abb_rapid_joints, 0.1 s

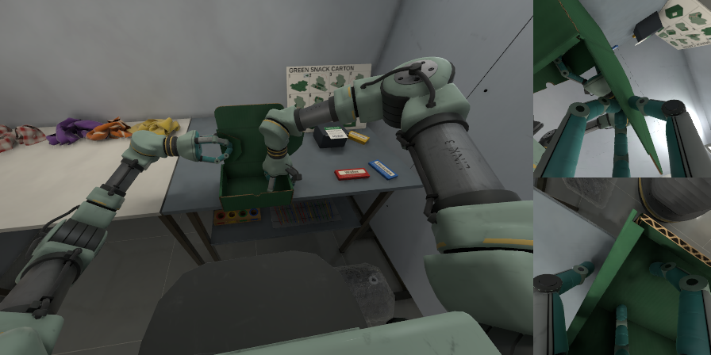R joints 107 19 -124 93 -97 77 135, 517 -109 819, 0 -6 -100, 0 100 -6, 87, tips 0 -52 147, 44 27 147, -45 25 147. L joints 55 30 -42 77 -74 76 1, 576 43 966, 2 -99 -10, 100 2 0, 10, tips 0 18 143, 8 -6 141, -8 -7 141. Torso joints 267. Base. Head -8 46. Camera 103 -10 1303, 69 -10 -72, -14 -99 0
T_ROB_R: MoveAbsJ [106.9,18.9,-123.7,93.0,-96.9,76.6,134.6], vmax, fine, tool0;
T_ROB_R: g_MoveTo 87.2;
T_ROB_R: Set_thumb [0.0,-52.0,146.5];
T_ROB_R: Set_index [43.7,26.7,146.6];
T_ROB_R: Set_middle [-45.1,25.0,146.8];
T_ROB_L: MoveAbsJ [55.2,30.2,-41.6,77.4,-74.1,75.9,1.3], vmax, fine, tool0;
T_ROB_L: g_MoveTo 9.6;
T_ROB_L: Set_thumb [0.0,18.1,143.5];
T_ROB_L: Set_index [7.8,-5.9,141.1];
T_ROB_L: Set_middle [-7.7,-7.0,140.9];
Set_torso [266.8];
Set_base [0.0,0.0,0.0];
Set_head [-7.9,46.1];

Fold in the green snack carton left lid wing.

T_ROB_R: MoveAbsJ [106.0,17.9,-124.7,92.5,-97.8,76.4,135.4], vmax, fine, tool0;
T_ROB_R: g_MoveTo 83.3;
T_ROB_R: Set_thumb [0.0,-52.1,146.5];
T_ROB_R: Set_index [35.9,25.9,147.6];
T_ROB_R: Set_middle [-42.1,31.0,146.8];
T_ROB_L: MoveAbsJ [55.5,30.0,-41.8,76.9,-74.2,76.0,1.2], vmax, fine, tool0;
T_ROB_L: g_MoveTo 28.0;
T_ROB_L: Set_thumb [0.0,26.1,145.5];
T_ROB_L: Set_index [19.8,-11.9,145.1];
T_ROB_L: Set_middle [-19.7,-12.0,144.9];
Set_base [0.1,0.1,0.0];
